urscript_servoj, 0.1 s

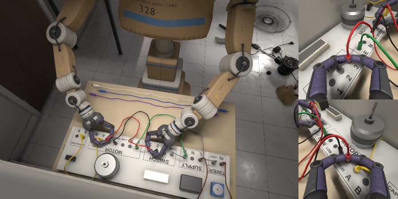R joints 61 29 -84 57 -20 11 152, 601 -157 67, 53 62 -58, 75 -66 -1, 7, tips 0 -12 130, 0 11 132. L joints 58 12 -72 49 -25 -2 143, 601 29 68, 53 -62 -59, -77 -64 -2, 7, tips 0 12 130, 0 -11 131. Torso joints 583. Base. Camera 764 99 890, -44 -12 -89, -20 98 -4
servoj([1.0728, 0.5127, -1.4719, 0.9913, -0.3505, 0.1862, 2.6572]) # right
rq_move(241) # right
set_thumb([0.000, -0.012, 0.130]) # right
set_index([0.000, 0.011, 0.132]) # right
servoj([1.0076, 0.2018, -1.2605, 0.8575, -0.4427, -0.0397, 2.4900]) # left
rq_move(241) # left
set_thumb([0.000, 0.012, 0.130]) # left
set_index([0.000, -0.011, 0.131]) # left
set_torso([0.583])
set_base([0.000, 0.000, 0.0000])

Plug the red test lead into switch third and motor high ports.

servoj([1.0567, 0.4956, -1.4745, 0.9508, -0.3398, 0.2070, 2.6450]) # right
rq_move(255) # right
set_thumb([0.000, 0.007, 0.116]) # right
set_index([0.000, -0.019, 0.107]) # right
servoj([0.9943, 0.1872, -1.2662, 0.8145, -0.4265, -0.0166, 2.4703]) # left
rq_move(255) # left
set_thumb([0.000, -0.007, 0.116]) # left
set_index([0.000, 0.019, 0.107]) # left
set_base([0.000, 0.000, -0.0001])
